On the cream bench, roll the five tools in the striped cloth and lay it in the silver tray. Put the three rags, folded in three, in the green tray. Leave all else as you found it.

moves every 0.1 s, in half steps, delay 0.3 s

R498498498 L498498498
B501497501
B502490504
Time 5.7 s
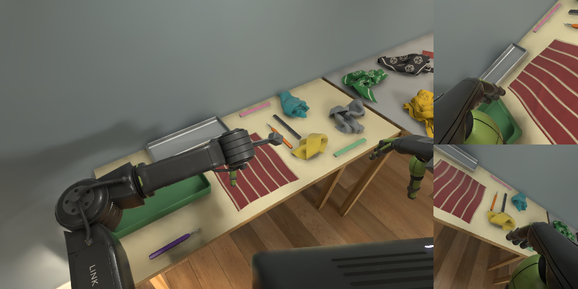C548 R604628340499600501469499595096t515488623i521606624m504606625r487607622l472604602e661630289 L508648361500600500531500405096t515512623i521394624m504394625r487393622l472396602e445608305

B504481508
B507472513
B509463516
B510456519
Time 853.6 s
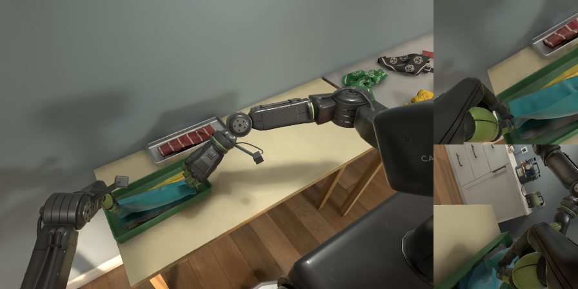C548 R482662356450586507454480414000t512539625i517550625m507545563r490543556l478541551e589612382 L433657334519598508550497414000t513457625i518448626m507455563r490457556l478458551e442620233

R500502506497498497500 L497506510494502498500
R497502510495498496500 L496502513494500498500
R494500513494500498500 L495502517494500500500
R495498517494500498500 L491500520494502500500
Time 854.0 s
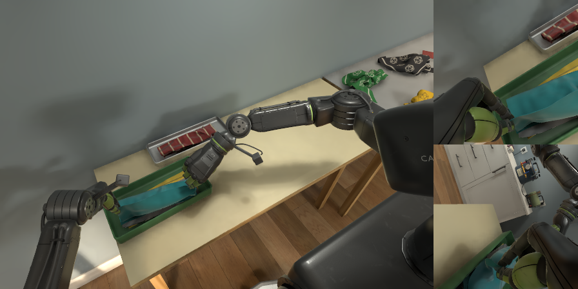C548 R482663356451587506453479414000t512539625i517550625m507545563r490543556l478541551e589614382 L433660335520598504550493414000t513457625i518448626m507455563r490457556l478458551e442622236

R494500519493500496500 L491500522496502499500
R492500518493500496500 L493502521496500499500
R493502515495500496500 L495502517496500499500
R496502513494500498500 L495504517496500499500
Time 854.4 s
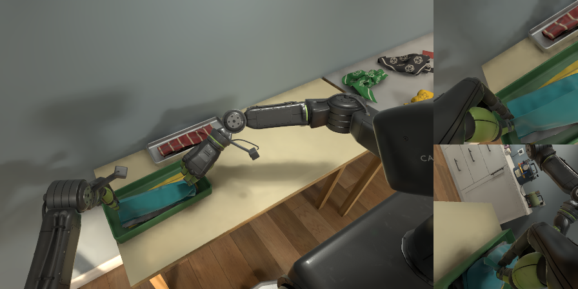C548 R481664360453588501453477415000t512539625i517550625m507545563r490543556l478541551e587616381 L430661339521598499549488413000t513457625i518448626m507455563r490457556l478458551e442624243

R496502511494500498500 L495504517496500499500
R498504514495500496500e483498495 L495506515496502499500
R498504514493500496500 L493506515
R496504511495500496500 L494508513498500499500
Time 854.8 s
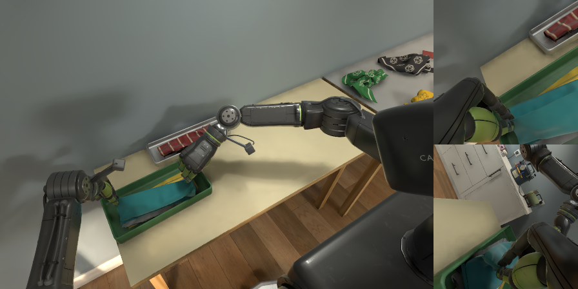C548 R479665363456590497453474416000t512539625i517550625m507545563r490543556l478541551e583618379 L428663343523597496549485414000t513457625i518448626m507455563r490457556l478458551e442626249

R497506510495500496500 L496508513498500499500
R496506511495500496500 L496510513498500499500
R496506511494502498500 L496510513498500499500
R498508512494502498500 L498512512498500499500
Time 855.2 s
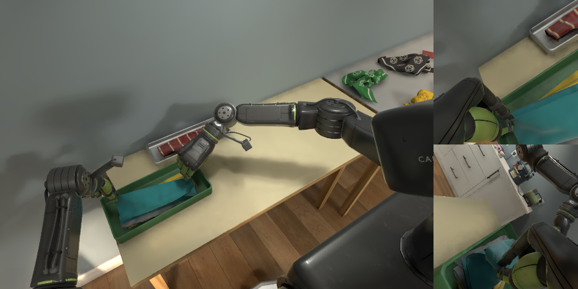C548 R478667365458591493452472417000t512539625i517550625m507545563r490543556l478541551e580618378 L427665346524597494548483414000t513457625i518448626m507455563r490457556l478458551e442627254

R499510510495500496500 L499512510
R498508508495500496500 L497512510
R498508506496500499500 L498510508498500499500
R501506504496500499500 L500510506
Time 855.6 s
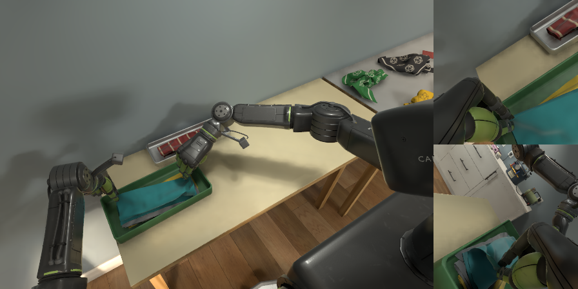C548 R477669368461591489451469419000t512539625i517550625m507545563r490543556l478541551e577620376 L426668349525597492547481414000t513457625i518448626m507455563r490457556l478458551e443628259

R501504504 L500506506
R501502503 L501504504
R504500501500500500500
hold
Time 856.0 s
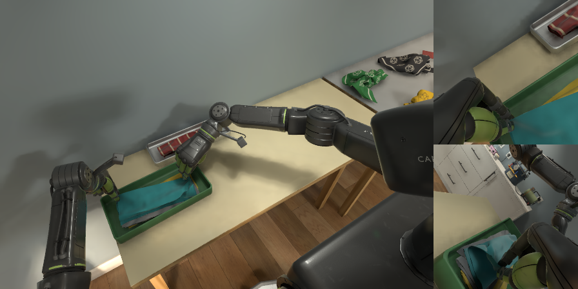C548 R476671370463592486450467420000t512539625i517550625m507545563r490543556l478541551e573621373 L425671351525596491547479414000t513457625i518448626m507455563r490457556l478458551e444629261

R503498499
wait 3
R504496499t503511496i501491497m500500501r500500501 Lt502491497i500511496m500500501r500500501l500500501
Rt503502498i500501499m500499505r500498504l501498502 L503496499t502501499i499502499m500501505r500500503
R506494502t503493499i499511500m500499506r500498508l501498505 L503494499t502511499i498490500m500500506r500502507l501503505
R510492503t503492499i498518501m500498508r500498508l501498507 Lt503513500i498487500m500502508r500503508l501504506
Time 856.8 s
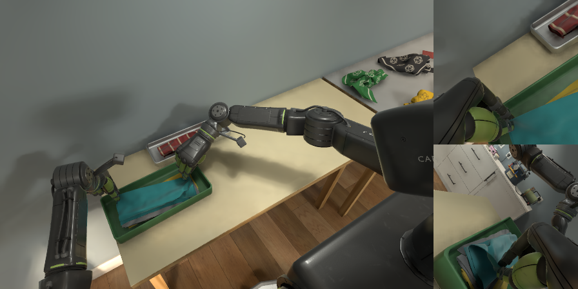C548 R476672370463592486450467420000t512539625i517550625m507545563r490543556l478541551e572621373 L424672352525596491547480414000t513457625i518448626m507455563r490457556l478458551e444630262

R511492504t502491500i498517500m500500507l500499506 L502494501t503512499i498487499m500501507r500502506l501502506
R511492504t500495500i499507499m500500502r500499503 L502494501t501506500i499494500r500501503l500500504
R510492503i500500499m500500502 L500494500t500502500r500500502
R510494503i500498500 L500494500
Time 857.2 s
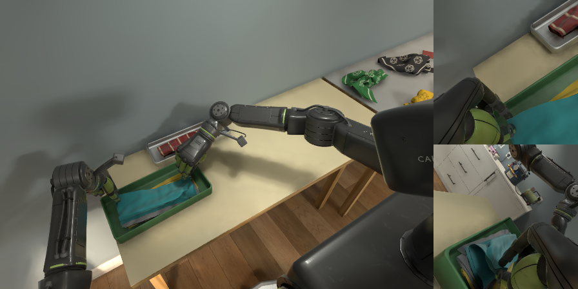C548 R477671370463592486450467420002t515534624i516558626m507543569r490541563l479539556e573621373 L424671352525596491547480414002t515465624i516441626m507456569r490459562l479461555e444630262

hold
R504496499 Lt500499500
hold
Rt500501500 L503496499
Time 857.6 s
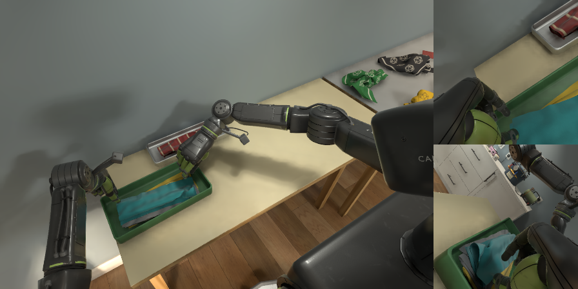C548 R478670371463592486450467420010t515529624i515565625m507543573r490540566l479539559e575621374 L424671352525596491547480414011t515471624i515435626m507457574r490460566l478461559e444629262

hold
hold
hold
L501496498
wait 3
R506496500 L500494500
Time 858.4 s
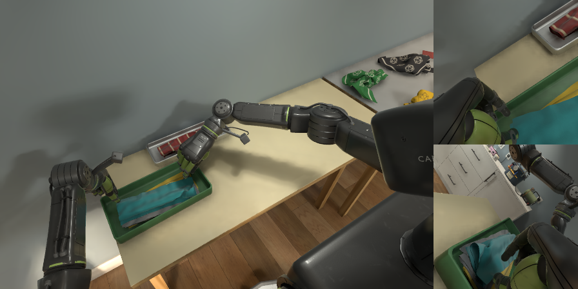C548 R479670372463592486450467420009t515530624i515565626m507543574r490540566l479539559e575621374 L424670352525596491547480414010t515471624i515435626m507457574r490460566l478461559e444629262

R510492503 L497492501
R513490506 L495488503
R515488505 L493484502
R517484505 L492480500
R517480507 L495478496
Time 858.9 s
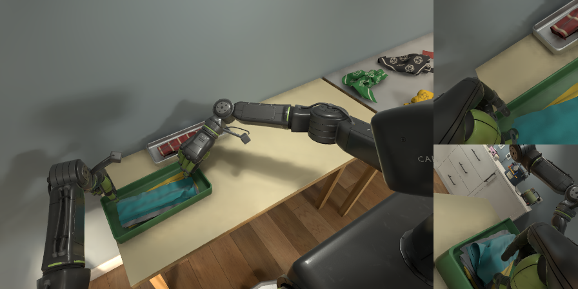C548 R479670372463592486450467420009t515530624i515565626m507543574r490540566l479539559e576621375 L423670352525596491547480414010t515471624i515435626m507457574r490460566l478461559e444629263

R517480507 L497476495
R519480506500502500500e515484511 L497476497502500501500
R520480504500504500500 L497476497
R519478506500506500500 L497478495501500503500
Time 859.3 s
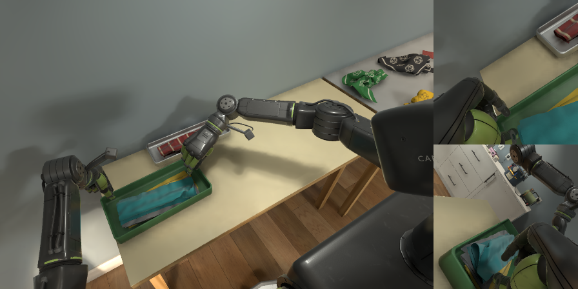C548 R482667373463592486450467420009t515530624i515565626m507543574r490540566l479539559e579619377 L421667352525596491547480414010t515471624i515435626m507457574r490460566l478461559e443627264

R517480505501506498500 L498478493503500503500
R517478505501508498500 L498478493
R518480502500508500500 L499480496504500501500
R516478501502508501500 L501478496505500504500
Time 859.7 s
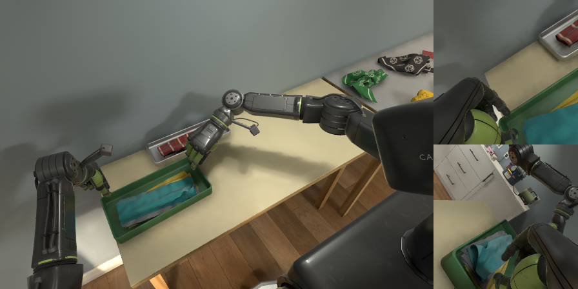C548 R486663375463592487448467421009t515530624i515565626m507543574r490540566l479539559e584616380 L420662351524597492547481414010t515471624i515435626m507457574r490460566l478461559e443625263

R516478503502510501500 L502478494505498504500
R516478501502512501500 L502480494505498504500
R517478499501514498500 L502480494505498504500
R515478498501514498500 L504480495507500504500
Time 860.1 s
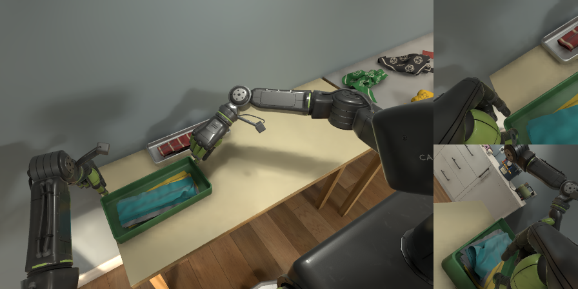C548 R489659376462592490443468424009t515530624i515565626m507543574r490540566l479539559e590614382 L419658350523597495548484413010t515471624i515435626m507457574r490460566l478461559e442624261

R513480498502512501500 L502482494507500504500
R511484497502510501500 L504484495
R509486499500508500500 L503488497504498501500
R506490500500506500500 L503492499
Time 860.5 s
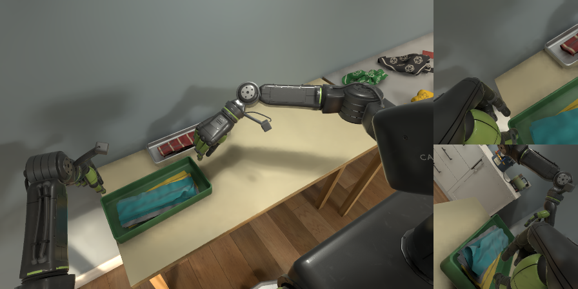C548 R491655377462592494436469429009t515530624i515565626m507543574r490540566l479539559e597611384 L419654350520598499549489414010t515471624i515435626m507457574r490460566l478461559e441624258

L503496497
hold
hold
hold
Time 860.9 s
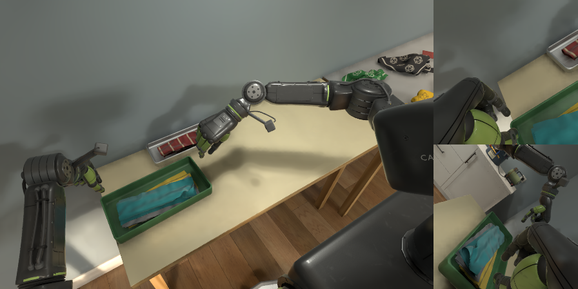C548 R493652377462592498431470434009t515530624i515565626m507543574r490540566l479539559e600608385 L419652349518598503550493414010t515471624i515435626m507457574r490460566l478461559e441624256

R509494499500504500500t500487500i500512500 L503494497502500501500t500512500i500489500
R515490500500508500500t500475500i500524500 L504490493t500524500i500477500
R522484503503512499500t500466500i499533500e523476505 L506486489504500501500t500534500i500468500
R528482505503516499500t500470499i500529498e532464506 L506484487504500501500t500530499i500471498
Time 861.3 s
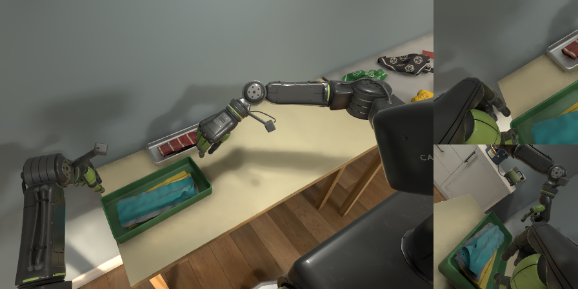C548 R493651377462592498431470434010t515529624i515565626m507543574r490540566l479539559e600608385 L419652349519598503550493414010t515471624i515435626m507457574r490460566l478461559e441623255

R536480505503522499500e541464504 L503482482506498502500t500519498i500482497
R542476507503526499500t500492498e549458503 L505478478506498502500t500509498
R548472509504528499500e555446498 L506476475506500500500t500503499
R553472510503532499500e552436493 L508474473508500500500
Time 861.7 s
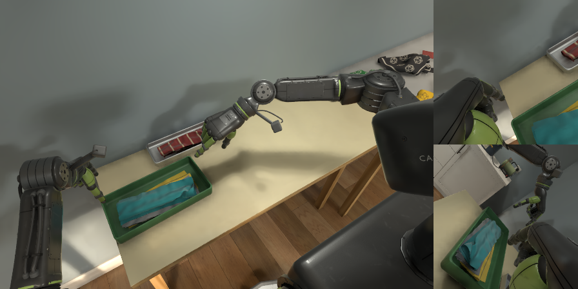C548 R498648378462593503424471442065t515492624i515602625m507543574r490540566l479539559e606603386 L419649346518598505550496414064t515507624i515399625m507457574r490460566l478461559e441623252

R555470513500534500500e554428488 L506474473508498500500
R555472513500532500500e550426482 L508476473508498500500
R557472514500532500500e548436480 L507476473508498502500e500480460
R557476512497534501500e551460478 L508480473506498500500e502480461
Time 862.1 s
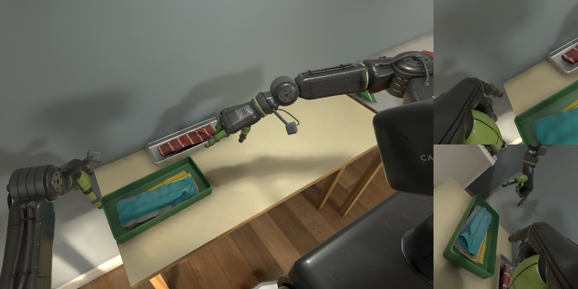C548 R507643380464592512414472457071t515488623i515605624m507543574r490540566l479539559e618591386 L420645342517598511551501414071t515512623i515395624m507457574r490460566l478461559e440621245

R558480514496534501500 L510480474506498500500e502478461
R558482516494532500500 L510482476506500500500e504480461
R558484516491530501500 L508484475508500502500e505480464
R558488514491528503500 L510486476506498502500e506478460
